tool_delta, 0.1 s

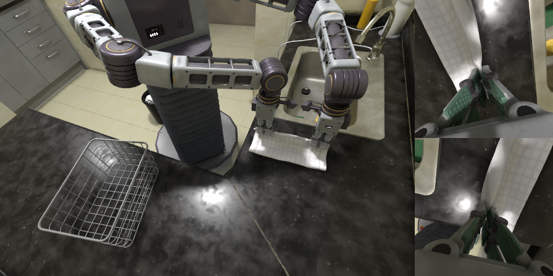R 122 608 488, -1 100 -2, -42 -2 -91, 4. L 285 607 413, -1 100 -3, 42 4 91, 6. Camera 1408, -11 78 61, 99 14 0

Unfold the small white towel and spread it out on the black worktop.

R500504484500500500496 L500496484500500500499
